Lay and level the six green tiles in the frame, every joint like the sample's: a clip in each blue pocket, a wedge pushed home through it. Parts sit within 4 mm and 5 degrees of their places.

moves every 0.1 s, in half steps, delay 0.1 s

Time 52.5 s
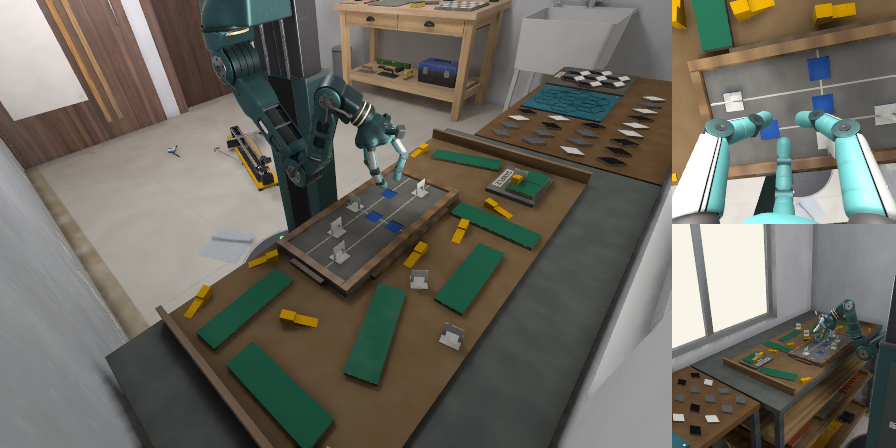C541 R521617428527593475404525488032t500476653i521512653m479512653e470624461

R415510476484514475500
R444514483488510483500
R473512490
R492506497498502498500
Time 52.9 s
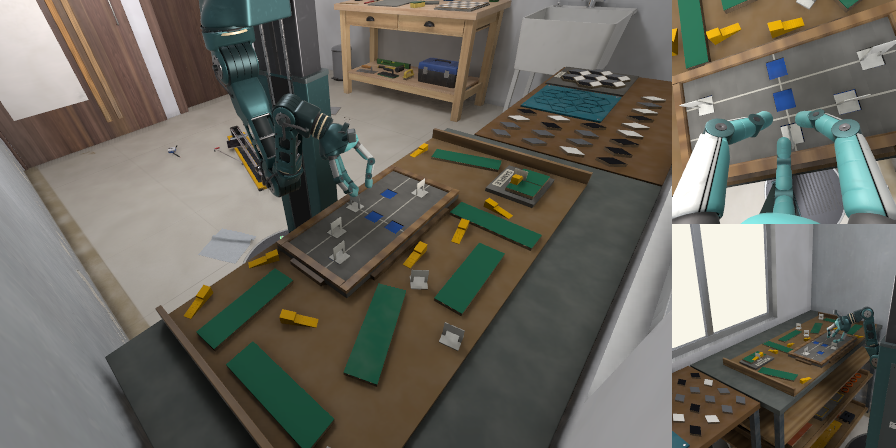C541 R506619423540584462409540492032t500476653i521512653m479512653e452636466

hold
hold
hold
B506500503
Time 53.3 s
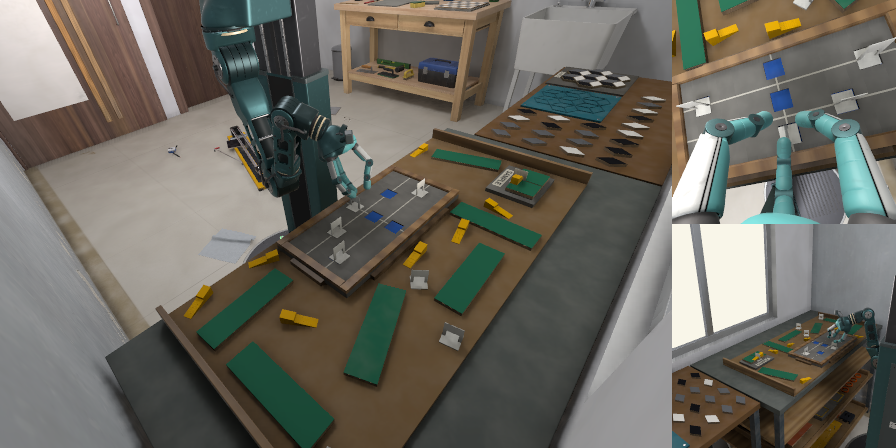C541 R506619423539583462409540493032t500476653i521512653m479512653e450637467

B517500507
B531500513
B543501518
B553501523
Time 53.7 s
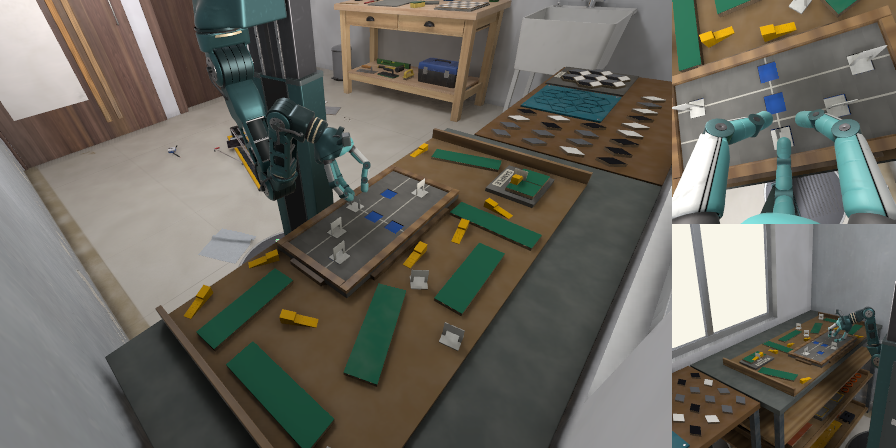C541 R503619419540584462409539490032t500476653i521512653m479512653e447637463

B560501525
R500500500 B565502527
B568502529
B568502528
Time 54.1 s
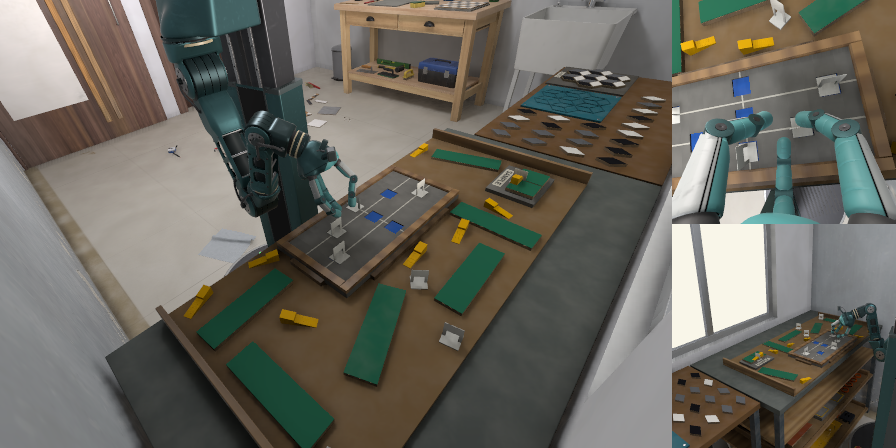C541 R495619403543583466410540483032t500476653i521512653m479512653e437637444

B565501525
B558501524
B550501521
B540501518
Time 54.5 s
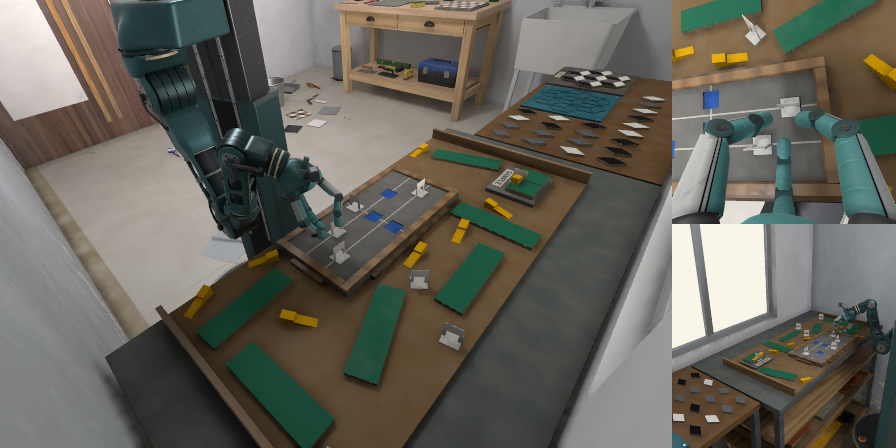C541 R487619386545584469411540477032t500476653i521512653m479512653e426637423

B529501512
B516500506
B505500503
B500500507
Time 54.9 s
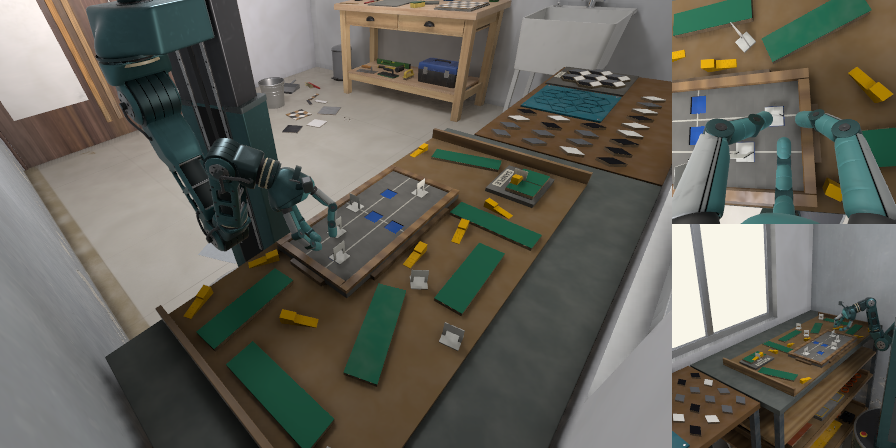C541 R485619379546584471412540474032t500476653i521512653m479512653e422637412

B500500517
B501500528
B501500537
B501500545
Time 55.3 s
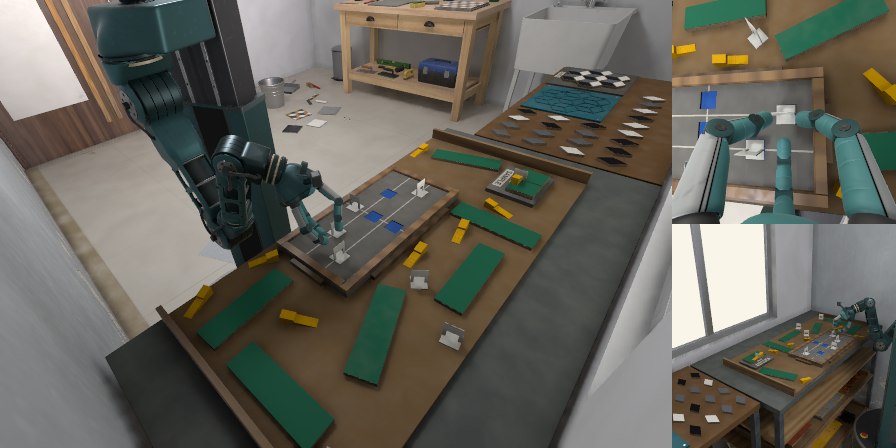C541 R489619385548584473413540470032t500476653i521512653m479512653e424637413

R502500502 B501500553
B502500561
B502500567
R500500500 B502500573
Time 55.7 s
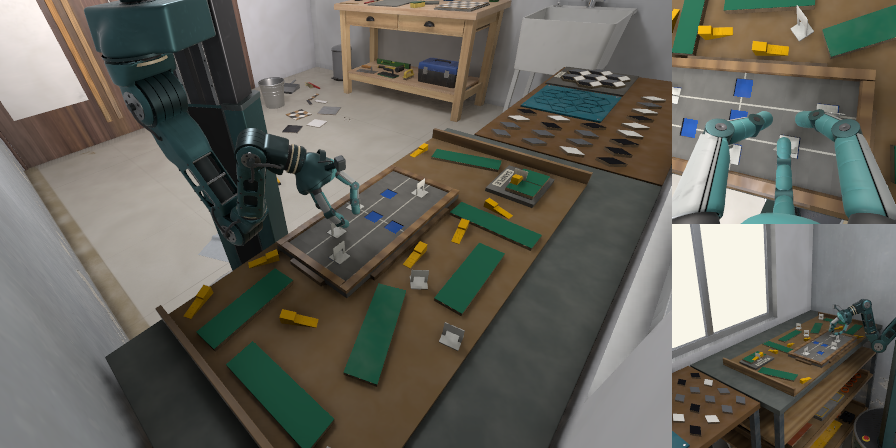C541 R500619399551584481419540456032t500476653i521512653m479512653e430637416

B502500577
B502500581
B502500584
B502500586
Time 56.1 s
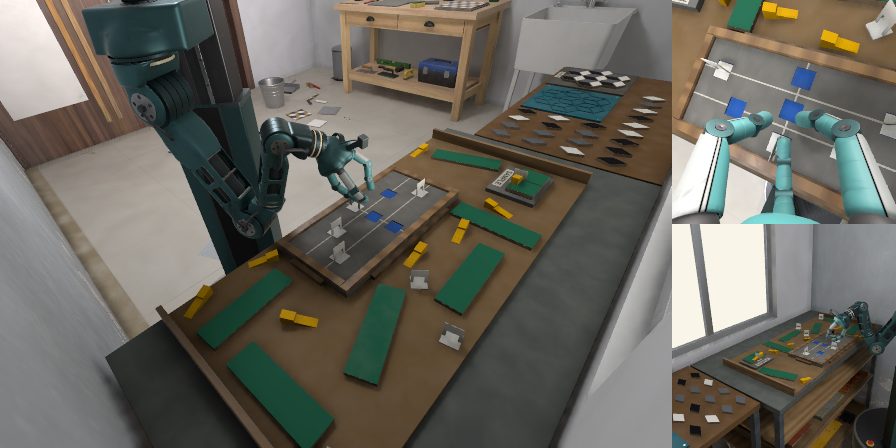C541 R510619421554584493431540440032t500476653i521512653m479512653e438637423

B502500587
B502500587
B502500586
B503500583
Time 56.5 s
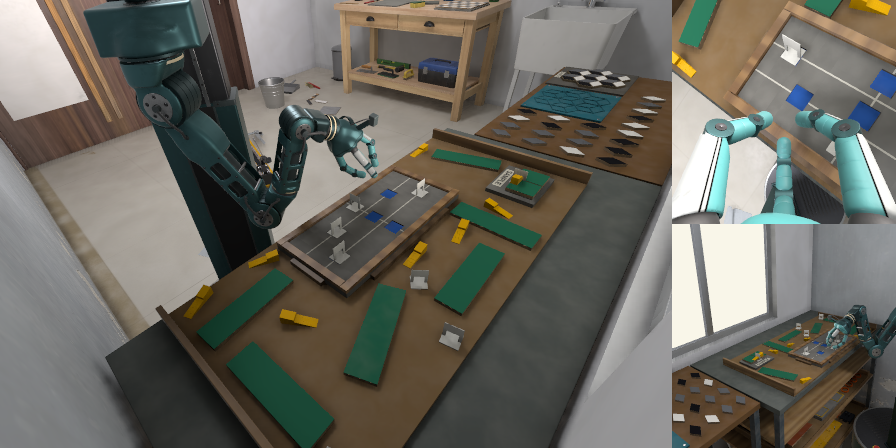C541 R515619444555584504445540426032t500476653i521512653m479512653e445637432

B503500579
B502500575
B501500570
B501500563
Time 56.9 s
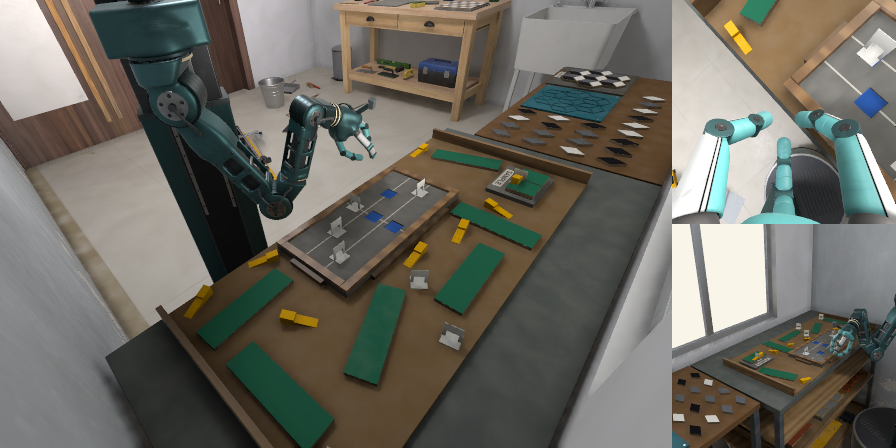C541 R514619472552584518466540415032t500476653i521512653m479512653e450637441

B502500556
B502500548
B501500540
R500500498 B501500531
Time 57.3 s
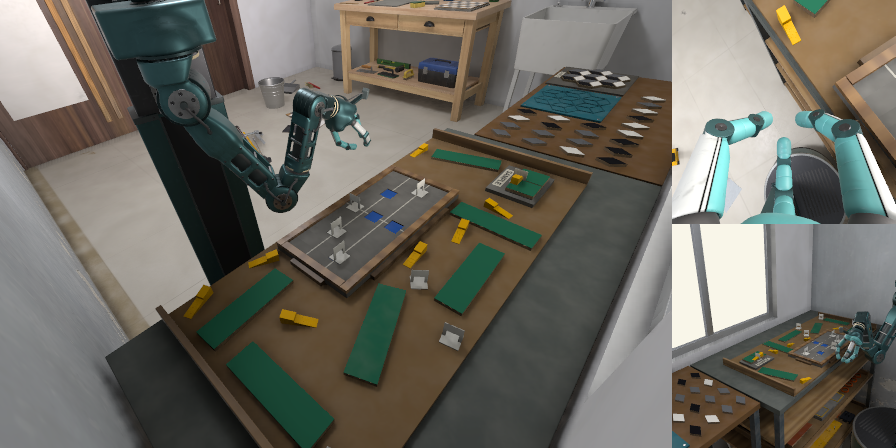C541 R511619489548584526479540411032t500476653i521512653m479512653e452637449

B501500522
B500500512
R502500498
hold
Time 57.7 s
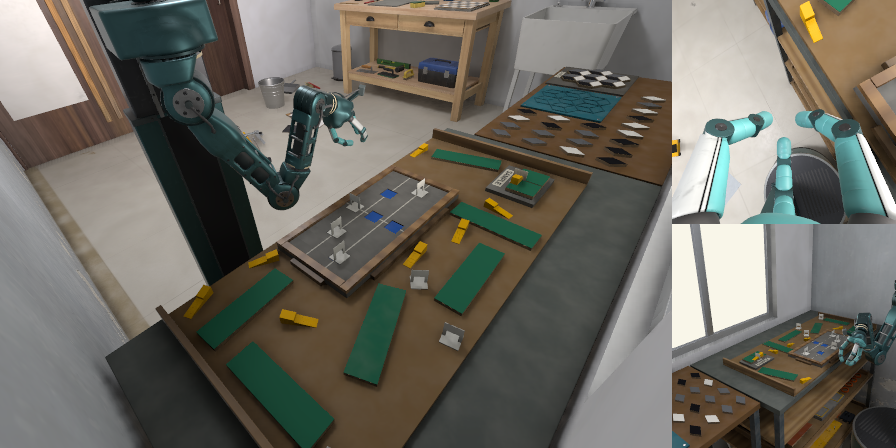C541 R509619495547584529485540410032t500476653i521512653m479512653e452637452

hold
R525492512 B500500500
R554486523500502502500
R591486530502506504500
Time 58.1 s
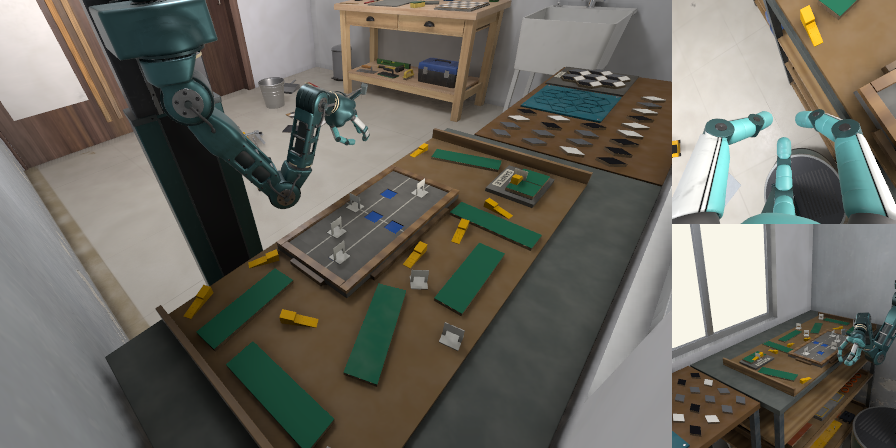C541 R512618496547584529484540410032t500476653i521512653m479512653e453637453

R617492527504510504500
R634496518504514504500
R641498509505514506500
R643500501507514505500
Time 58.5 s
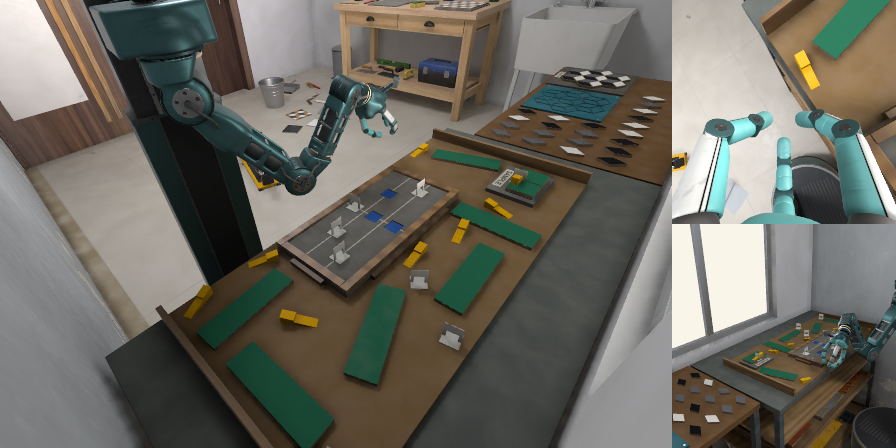C541 R536617501545585527476541412032t500476653i521512653m479512653e465628456

R644500491507514505500
R638500467507518505500
R629498440507520505500
R606498408507522505500
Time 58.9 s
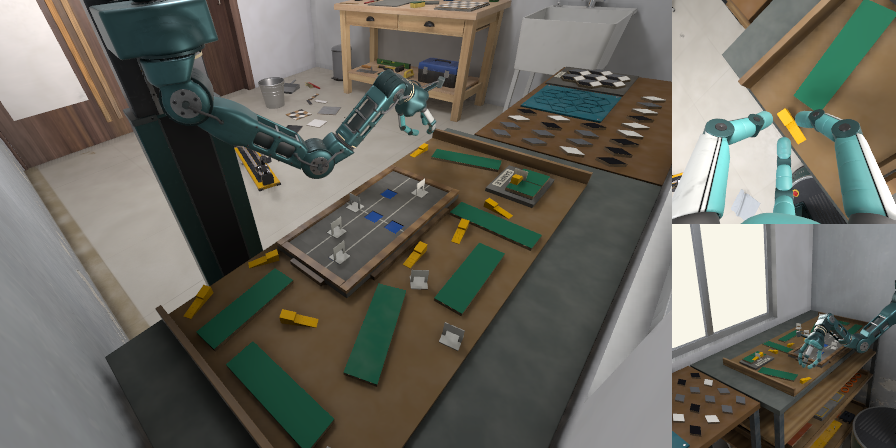C541 R561617499543586526466542416032t500476653i521512653m479512653e479615456

R581498382507522507500
R556500366507524507500
R537498360507524507500
R521498357507522507500
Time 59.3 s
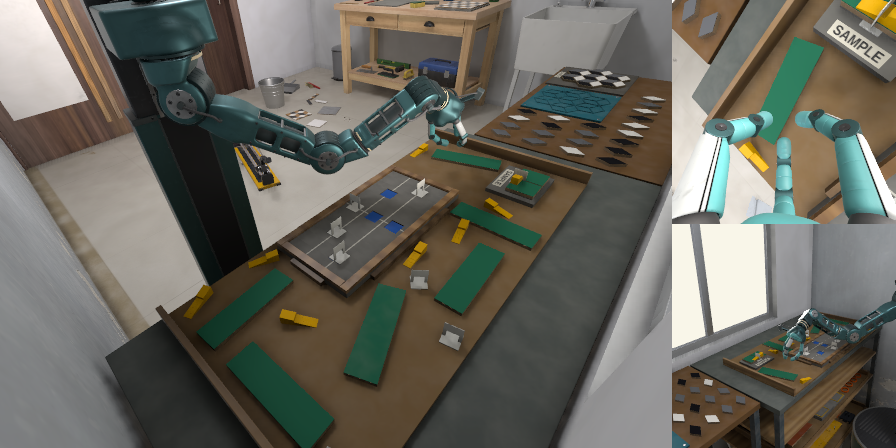C541 R579617477542588523451543424032t500476653i521512653m479512653e488605445

R511500356507522507500
R501500355505522508500
R493500356505522508500
R485498357505522508500
